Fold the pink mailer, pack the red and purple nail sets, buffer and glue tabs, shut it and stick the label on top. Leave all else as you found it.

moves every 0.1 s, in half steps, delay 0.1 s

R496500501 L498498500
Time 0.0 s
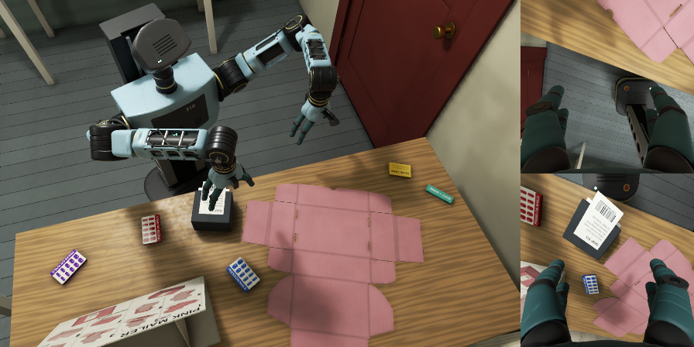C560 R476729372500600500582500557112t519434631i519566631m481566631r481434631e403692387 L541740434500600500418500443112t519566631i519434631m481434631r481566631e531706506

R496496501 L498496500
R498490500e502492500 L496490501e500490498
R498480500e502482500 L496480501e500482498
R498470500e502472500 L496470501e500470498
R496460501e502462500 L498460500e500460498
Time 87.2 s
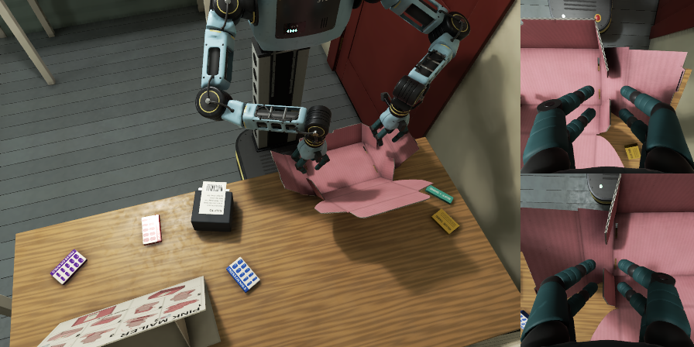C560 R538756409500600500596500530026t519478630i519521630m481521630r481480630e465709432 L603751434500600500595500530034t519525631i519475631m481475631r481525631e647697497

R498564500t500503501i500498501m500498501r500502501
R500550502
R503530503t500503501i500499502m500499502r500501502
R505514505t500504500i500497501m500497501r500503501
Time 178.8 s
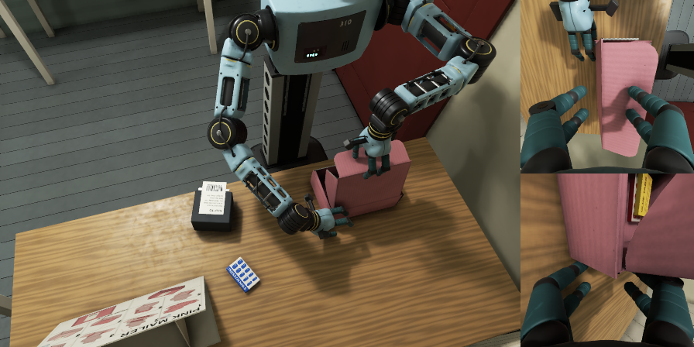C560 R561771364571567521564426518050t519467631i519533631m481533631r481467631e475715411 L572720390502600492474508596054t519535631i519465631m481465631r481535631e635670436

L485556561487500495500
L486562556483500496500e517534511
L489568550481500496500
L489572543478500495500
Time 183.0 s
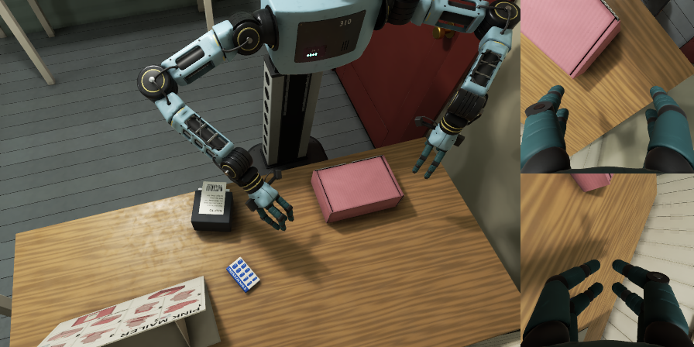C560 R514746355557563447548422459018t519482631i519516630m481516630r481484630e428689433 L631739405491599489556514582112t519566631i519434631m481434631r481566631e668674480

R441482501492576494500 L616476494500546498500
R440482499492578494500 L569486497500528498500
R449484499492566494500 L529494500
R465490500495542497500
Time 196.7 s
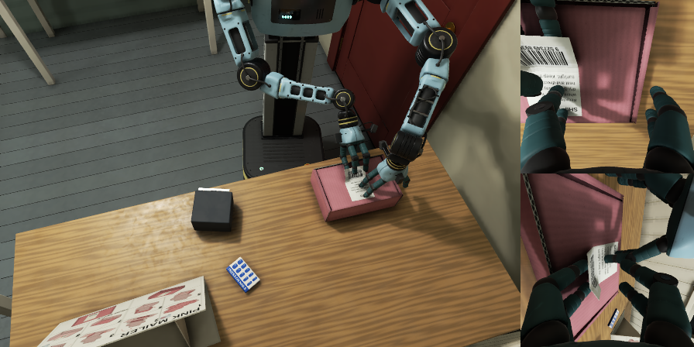C560 R576753404521559422515419443042t518467631i519525631m481526631r481470631e494723476 L598760393503600500597497525112t519566631i519434631m481433630r481566631e623683461

Rt500518496i500477492m500477492r500525492 Li500504501
R498500500t500525492i500464484m500465484r500538484
R496498511t500498501i500508502m500509502r500497501 Lm500508503
R494494526r500488503
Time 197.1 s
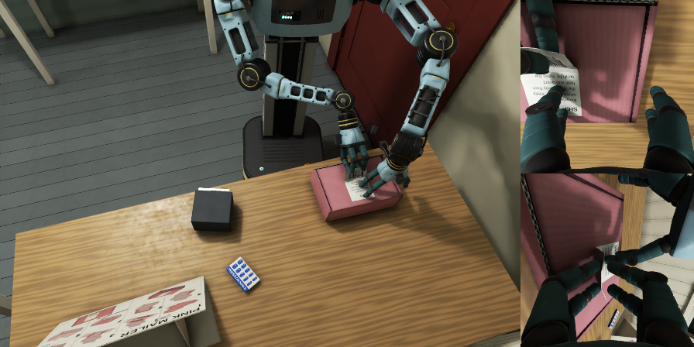C560 R576754403521559422515419443000t518487626i519503623m481503623r481486628e494723476 L598760392502600500597498525112t519566631i519433631m481433631r481566631e623683461

R492492528t500485504i500528508m500527508r500483503
Rt500494502i500514503m500513503r500489501
Ri500505501
hold
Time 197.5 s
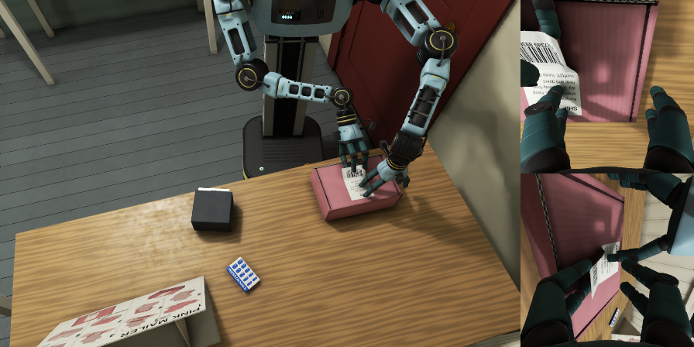C560 R575753406521558422514419443039t518472631i519527631m481527631r481469632e492724477 L598760393502600500597498524112t519566631i519434631m481433631r481566631e623683461

R498500500500500500500t500501500r500499499 L498498502500500500500m500509503
Rr500500499 Li500505502
Rr500501499 Lm500508503
Rt500501499r500502499 L500500502
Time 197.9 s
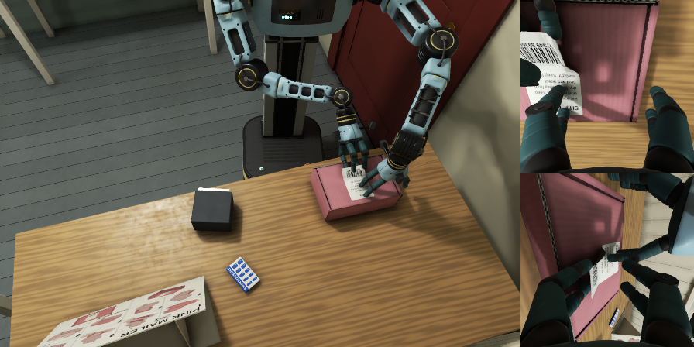C560 R575754407522558422514419444039t518472631i519527631m481528631r481469631e492725477 L597759393501600500597499524112t519566631i519436632m481436632r481566631e624683461

Rr500502499 Li500502501
Rr500503500 Lm500505502
R496498509 L502504502503498493500i500501501
R494498518500500502500r500503500 L502508502504496489500m500504502
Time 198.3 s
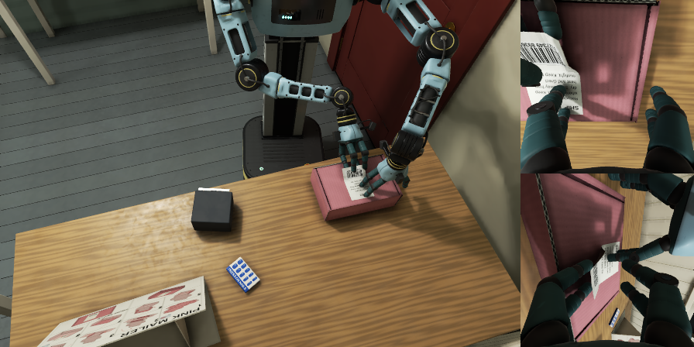C560 R575754406521558422514419444038t518473631i519527631m481528631r481471631e492725477 L597759393501600500597499524112t519566631i519436632m481436632r481566631e624683461

R491496531 L504508501i500501500
R488494540
R486492548r500502499 Lm500506502
R486492554 Li500503501
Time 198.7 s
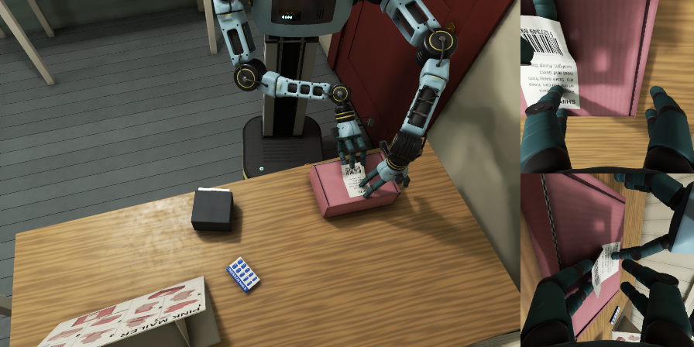C560 R574753411521558421515419444038t518473631i519527631m481528631r481473631e490726479 L598759393503600501597497525112t519566631i519433631m481433631r481566631e623683461

R489494541t500500501 L502508502503498493500
Rr500499501 Lm500507502
hold
Lm500508503
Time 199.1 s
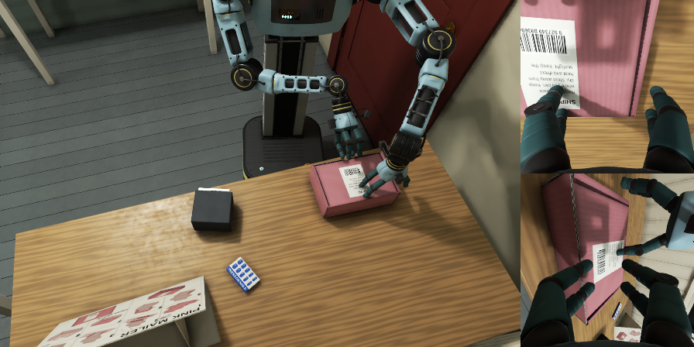C560 R572752417521559422515419443038t518473631i519527631m481528631r481473631e488729482 L598759393504600501597496525112t519566631i519433631m481433631r481566631e622683460

hold
hold
Li500504502m500509503
hold
hold
L502508502
Lm500509503
hold
R500500498
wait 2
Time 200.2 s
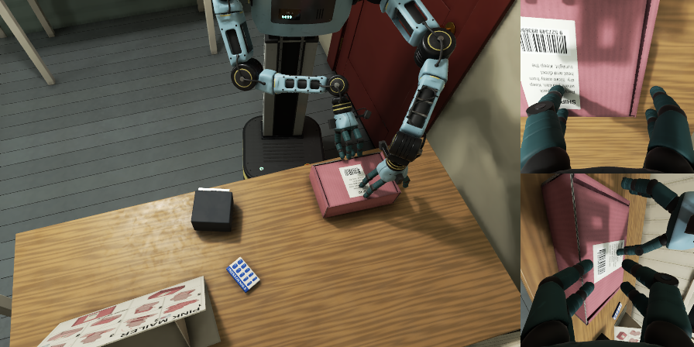C560 R572752417521559422515419443038t518473631i519527631m481528631r481473632e488729482 L597759392504600501597496525112t519566631i519434631m481433631r481566631e622683460

R456494524522486507500 L500486502503502493500m500509504
R413488542543472517500e417508488 L495468505503506493500
R380480531552454523500e387496472 L470466513m500509503
R367472503549442526500 L448478524i500499500m500501500
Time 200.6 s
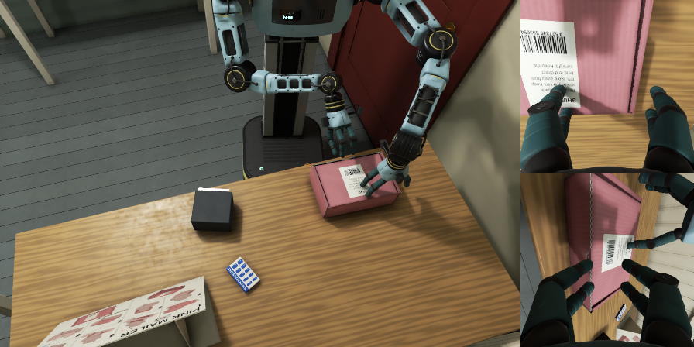C560 R564752421524571433525429434038t518473631i519527631m481528631r481473632e482730481 L597757392505600502597494523112t519566631i519436632m481440634r481566631e622682460

R365466467541434526500 L452510523i500498499m500494498
R366462440534428525500 L472536514m500492497
R369456421528426524500 L493536506i500498499
R372450414526424523500 L498518502
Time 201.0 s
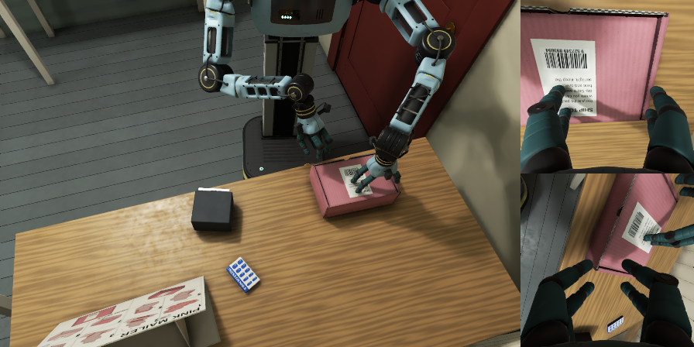C560 R542747416532587463560451437038t518473631i519527631m481528631r481473632e463724473 L591758395507600502597493523112t519566631i519435632m481436632r481566631e621682460

R373444410519422522500 L500492502m500498499
R380442412515424521500 L502472508
R415454439509446514500 L520468543
R457472473 L538480579e576476544
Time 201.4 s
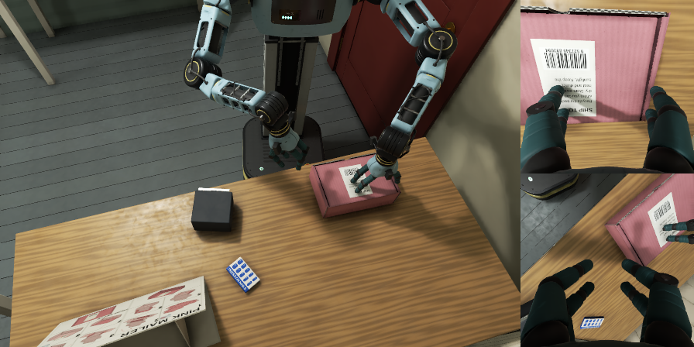C560 R521739401530594487588467466038t518473631i519527631m481528631r481473632e454711463 L591757396506600502597494523112t519566631i519434631m481434631r481566631e622682460

L538510579500500500500
L524534550
R498500500500500500500 L508536519
L500520502
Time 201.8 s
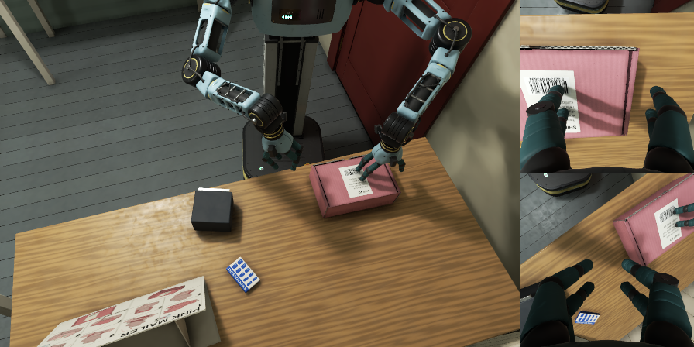C560 R518736400529595491591469472038t518473631i519527631m481528631r481473632e453707460 L596759407506600501597494523112t519566631i519434631m481434631r481566631e633680467

L498488500
R500500500 L495468503
L472466514
L452480525
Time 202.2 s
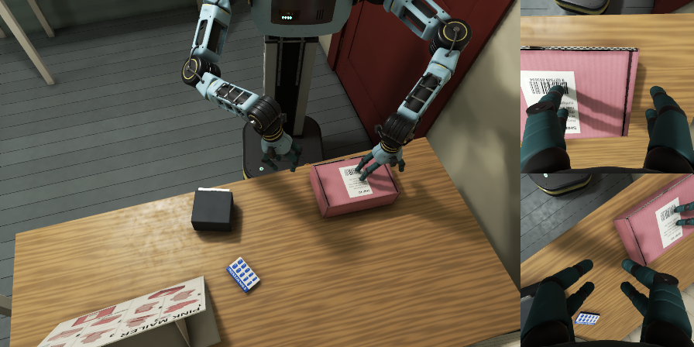C560 R518737399530595491591469472038t518473631i519527631m481528631r481473632e454707460 L596757406506600501597494523112t519566631i519434631m481434631r481566631e633680467

L454512525
L472536514
L489536507
L497516503
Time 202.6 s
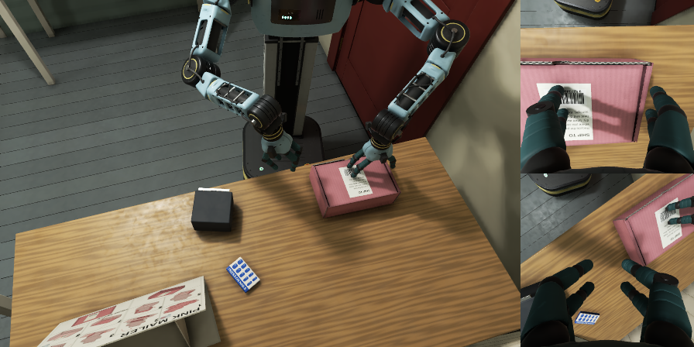C560 R517737399530595491591469472038t518473631i519527631m481528631r481473632e454706460 L589759410507600502597493523112t519566631i519434631m481434631r481566631e632681466

L501482504
L505450505e506476501
L534418513500498502500m500501501e534462523
L567400526497494507500e563456553
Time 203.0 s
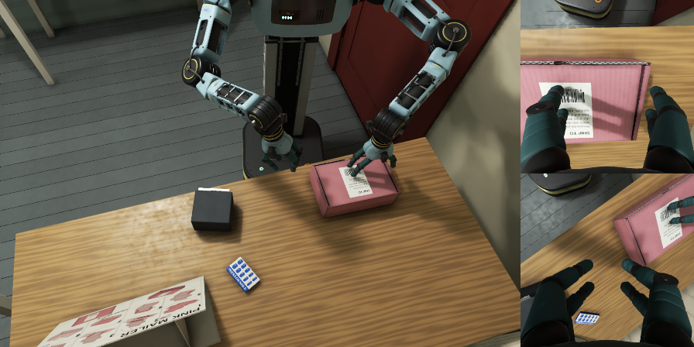C560 R518737399530595491591469472038t518473631i519527631m481528631r481473632e454706460 L590755410506600501597494523112t519566631i519434631m481434631r481566631e632680467

L602402543495486515500e587460587
L621414555493480524500
L631424561492476528500
L626430560492478528500
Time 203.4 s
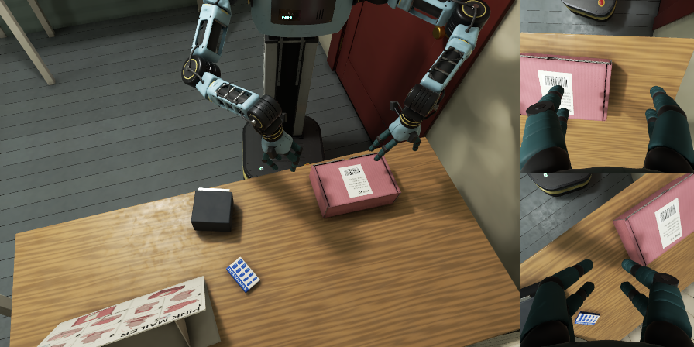C560 R518737399530595491591469472038t518473631i519527631m481528631r481473632e454707460 L606739417496600498595504531112t519566631i519434631m481434631r481566631e646673480

L589450541494484520500
L546472522
L512490510501496504500
hold
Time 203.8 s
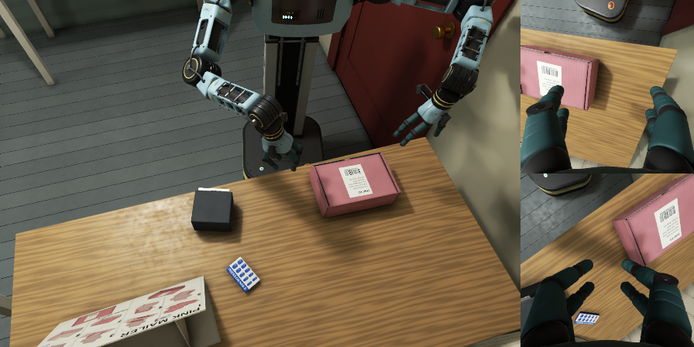C560 R518737399530595491591469472038t518473631i519527631m481528631r481473632e454707460 L620732423485599493591516538112t519566631i519434631m481434631r481566631e655672498

hold
hold
hold
L498498502
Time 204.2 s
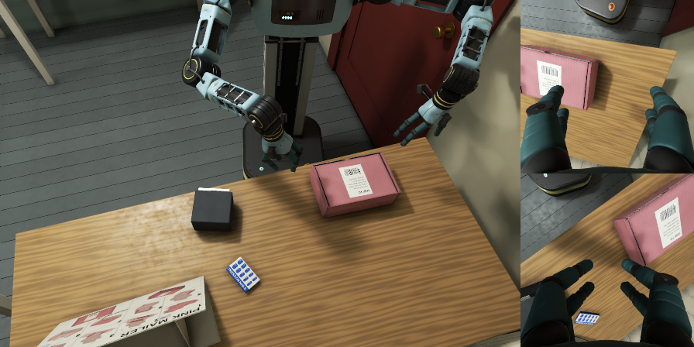C560 R518737399530595491591469472038t518473631i519527631m481528631r481473632e454707460 L621732423485599494591516539112t519566631i519434631m481434631r481566631e655672498

R497500505
hold
hold
R497498503
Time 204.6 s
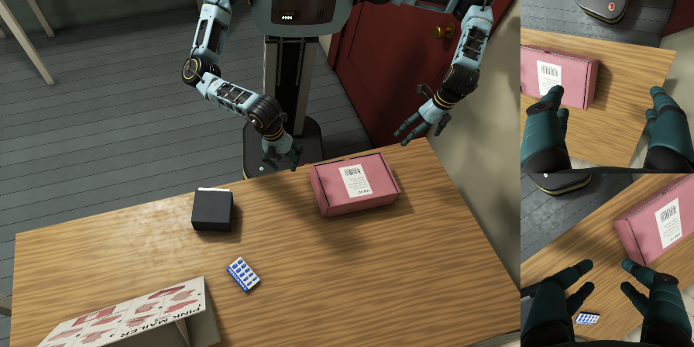C560 R518737399530595491591469472038t518473631i519527631m481528631r481473632e454707460 L621732423485599494591516539112t519566631i519434631m481434631r481566631e655672498

hold
hold
hold
hold
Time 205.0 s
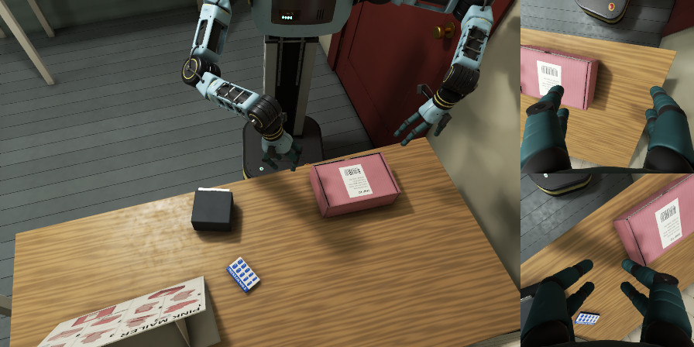C560 R518737399530595491591469472038t518473631i519527631m481528631r481473632e453707460 L621732423485599494591516539112t519566631i519434631m481434631r481566631e655672498

hold
hold
hold
hold
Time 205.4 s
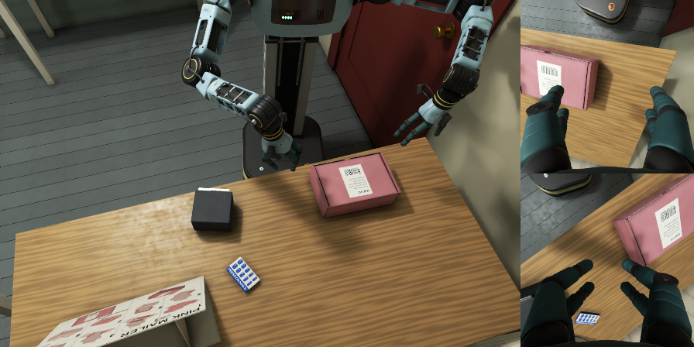C560 R518737399530595491591469472038t518473631i519527631m481528631r481473632e453707460 L621732423485599494591516539112t519566631i519434631m481434631r481566631e655672498

done
